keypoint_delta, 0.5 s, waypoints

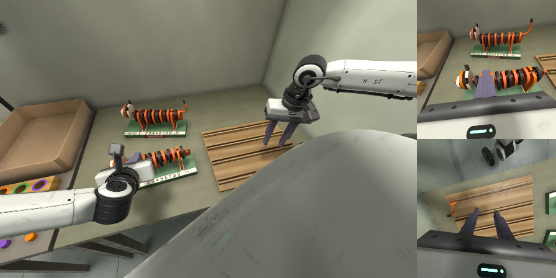R 235 435 361, -1 100 0, -99 -1 13, 45. L -245 447 306, -25 57 79, 95 1 30, 0. Base. Head -38 49. Camera 588, 0 76 65, 100 0 0

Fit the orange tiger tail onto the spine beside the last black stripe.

R603504503501499521503500478 L500504500500503498500503498 B500500500
